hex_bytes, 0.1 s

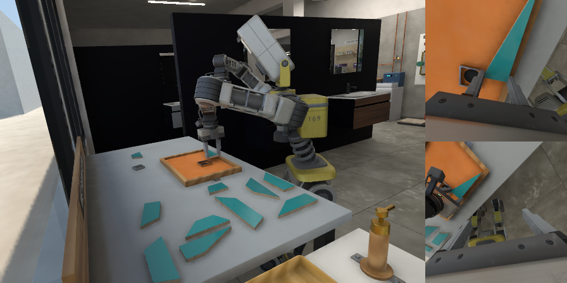R 44 142 1253, 0 100 0, 8 0 100, 110. L -27 341 1083, 1 100 0, 89 0 45, 49. Base. Camera 386, -2 25 97, 100 8 0

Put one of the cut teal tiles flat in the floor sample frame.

800800800800800800000806800816800800800A3C800800800
